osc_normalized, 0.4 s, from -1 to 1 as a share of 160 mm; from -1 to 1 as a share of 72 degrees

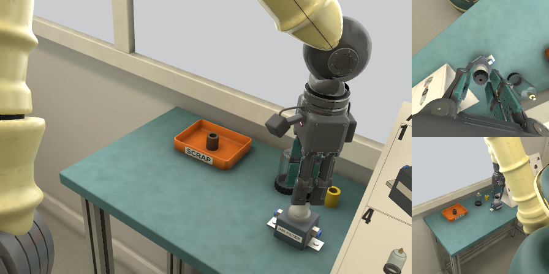R 329 -616 912, 0 0 -100, 100 3 0, 34. Camera -217 -425 1353, 84 -4 -54, -1 -100 5

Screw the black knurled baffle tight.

[0.000, -0.001, 0.003, -0.001, 0.003, -0.215, 1.00]
